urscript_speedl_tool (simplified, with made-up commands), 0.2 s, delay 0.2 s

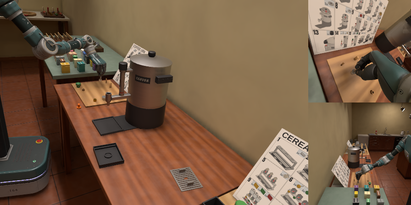R -292 570 1470, 0 100 0, 91 0 -41, 0, tips 15 42 124, 24 56 125, 6 51 125, -10 40 62, -21 39 57. Base. Camera 656, 5 45 89, 99 -12 0

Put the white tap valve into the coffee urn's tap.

speedl(in_tool([-0.169, 0.103, -0.101, 0.00, 0.02, 0.00]), a=5)
rq_move(254)
set_thumb([0.000, 0.000, 0.000])
set_index([0.000, 0.000, 0.000])
set_middle([0.000, 0.000, 0.000])
set_ring([0.000, 0.000, 0.000])
set_little([0.000, 0.000, 0.000])
set_base([0.000, 0.000, 0.00])
